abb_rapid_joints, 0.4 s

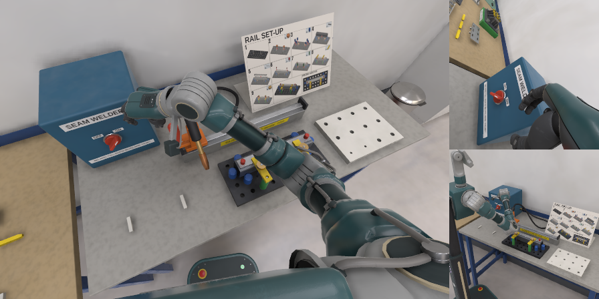R joints 39 14 -46 114 41 -68 -16, 490 143 265, 36 21 -91, 23 93 30, 42, tips 15 18 124, 23 75 125, 7 76 126, -10 40 66, -21 39 60. Torso joints 845. Base. Head -9 59. Camera 120 -12 701, 50 -8 -86, -15 -99 0
MoveAbsJ [38.6,14.3,-46.4,114.0,40.5,-68.2,-15.5], vmax, fine, tool0;
g_MoveTo 42.0;
Set_thumb [15.2,18.3,124.5];
Set_index [23.5,74.9,125.5];
Set_middle [6.6,75.6,125.5];
Set_ring [-9.9,39.8,65.7];
Set_little [-21.5,38.9,59.7];
Set_torso [845.4];
Set_base [0.0,0.0,0.0];
Set_head [-8.6,59.3];

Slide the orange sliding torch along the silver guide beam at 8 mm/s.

MoveAbsJ [47.0,15.2,-43.7,106.6,55.8,-83.5,-13.9], vmax, fine, tool0;
g_MoveTo 41.7;
Set_thumb [15.4,18.0,124.8];
Set_index [23.5,75.0,125.5];
Set_ring [-9.9,39.7,65.6];
Set_little [-21.3,38.9,59.8];
Set_base [0.1,0.1,0.0];
